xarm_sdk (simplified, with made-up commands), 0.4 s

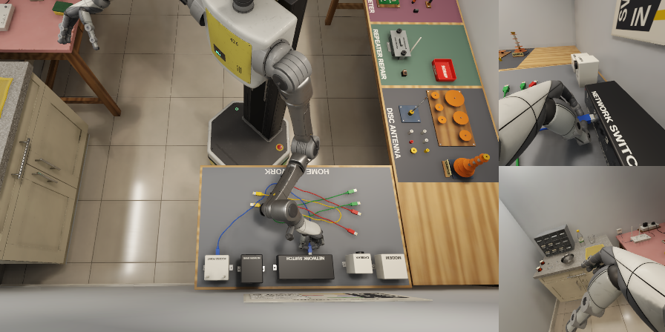R 492 -338 435, 65 42 -63, 48 -87 -8, 104, tips 9 -10 133, 25 112 135, 7 113 135, -11 113 131. L 365 686 36, 37 39 -84, 74 -67 2, 1, tips 18 -39 122, 19 -64 123, 7 -49 68, -11 -46 60. Base. Camera 614 568 1277, -25 -22 -94, -71 71 2
right.set_servo_cartesian([491.6, -337.9, 435.2, -172.5, -50.7, 23.2])
right.set_gripper_position(850)
right.move_thumb(8.8, -9.9, 133.1)
right.move_index(24.9, 112.2, 134.9)
right.move_middle(6.5, 112.7, 135.3)
right.move_ring(-11.4, 113.1, 131.3)
left.set_servo_cartesian([365.4, 686.1, 35.7, 178.9, -32.8, 48.7])
left.set_gripper_position(5)
left.move_thumb(17.8, -39.3, 122.0)
left.move_index(18.7, -63.8, 123.0)
left.move_middle(7.2, -48.5, 67.6)
left.move_ring(-10.8, -46.2, 60.1)
base.move(0.0, 0.0, 0.0)

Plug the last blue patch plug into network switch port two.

left.set_servo_cartesian([370.8, 691.3, 34.4, 178.9, -32.8, 48.7])
left.set_gripper_position(2)
left.move_thumb(19.8, -66.8, 108.0)
left.move_index(23.7, -37.8, 107.1)
left.move_middle(7.3, -48.3, 67.9)
left.move_ring(-10.7, -45.7, 60.3)
base.move(0.1, 0.1, 0.0)
